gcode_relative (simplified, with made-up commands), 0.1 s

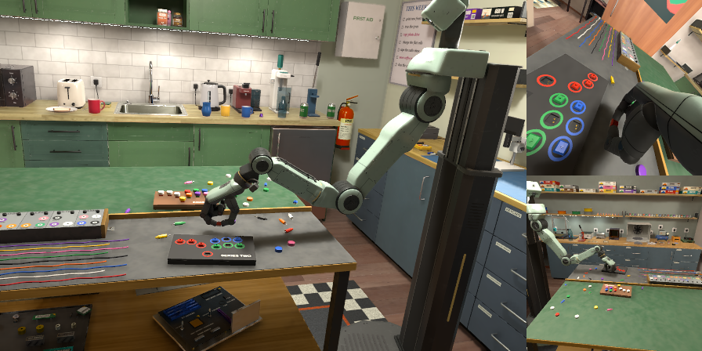R 733 160 36, 0 0 -100, 100 -3 0, 3, tips 22 39 129, 25 69 131, 8 53 77, -13 49 70. Base. Camera 613 1391 630, -1 -95 -31, -100 -1 7

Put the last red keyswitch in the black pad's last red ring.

G91 G1 X1.8 Y21.4 Z1.5 A0.1 B-0.1 C0.2 S0.0
